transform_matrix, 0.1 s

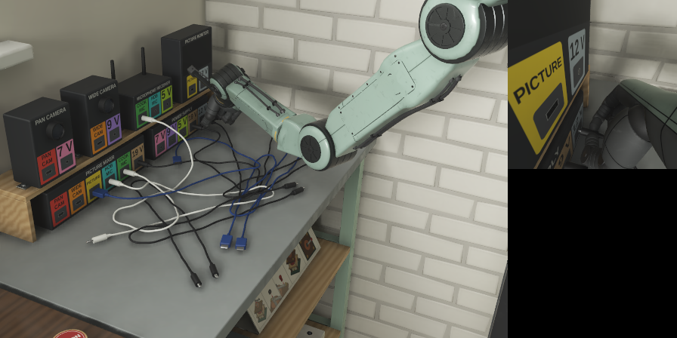R 761 -384 18, 52 -4 -85, -7 -100 0, 0, tips 22 43 129, 24 66 132, 8 54 76, -14 51 68. Base. Camera -47 1004 707, 39 -80 -46, -90 -45 2
matrix: 0.851 -0.065 0.521 0.761 -0.054 -0.998 -0.036 -0.384 0.522 0.003 -0.853 0.018; gripper: 0.000; thumb: 0.022 0.043 0.129; index: 0.024 0.066 0.132; middle: 0.008 0.054 0.076; ring: -0.014 0.051 0.068
base: 0.000 0.000 0.000

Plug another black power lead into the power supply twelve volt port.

matrix: 0.847 -0.118 0.518 0.770 -0.099 -0.993 -0.064 -0.385 0.522 0.003 -0.853 0.019; thumb: 0.028 0.071 0.110; index: 0.032 0.039 0.111
